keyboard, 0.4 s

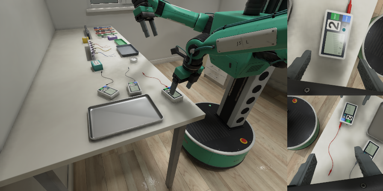R 36 180 759, 34 86 -37, -54 -14 -83, 70. L 159 360 536, -13 97 22, 87 0 50, 86. Camera 430, -1 59 81, 100 2 0

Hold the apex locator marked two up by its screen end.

L> a2 f3 w1
